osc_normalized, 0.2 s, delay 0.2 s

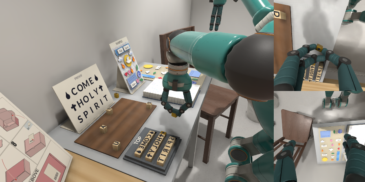R 327 -216 1043, 0 0 -100, 0 100 0, 126, tips 0 -75 146, 12 74 147, -12 74 147. L 355 306 846, 1 0 -100, -99 -14 -1, 0, tips 0 14 146, 12 -16 147, -12 9 131. Base. Camera 195 842 1223, 43 -77 -47, -88 -47 -4

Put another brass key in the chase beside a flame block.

[0.000, 0.000, 0.000, 0.000, 0.000, 0.000, -1.00, 0.000, 0.000, 0.000, 0.000, 0.000, 0.000, 0.000, 0.000, 0.000, 0.095, 0.188, -0.007, -0.005, -0.013, 0.133, 0.99, 0.000, 0.000, 0.000, 0.000, 0.000, 0.000, 0.000, 0.000, 0.000, 0.000, 0.000, 0.000]
